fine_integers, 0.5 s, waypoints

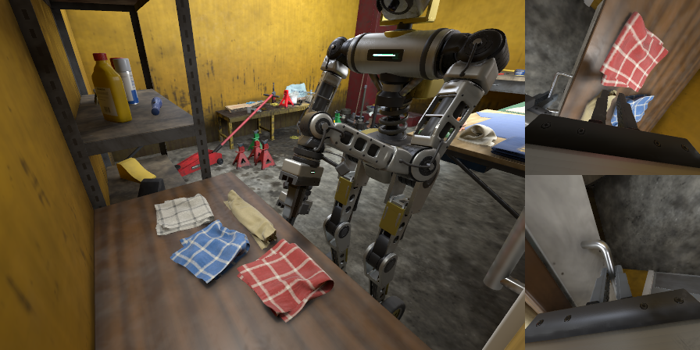R 472 6 734, 48 8 -87, -88 -1 -48, 12. L 550 136 917, 39 11 -91, 88 25 41, 17. Base. Camera 854 518 1269, -45 -76 -46, -85 52 -2
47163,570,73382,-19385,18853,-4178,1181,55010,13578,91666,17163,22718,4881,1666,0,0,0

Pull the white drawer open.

46119,565,73437,-19422,18901,-4111,655,55020,13579,91656,17164,22719,4880,1666,26,0,0
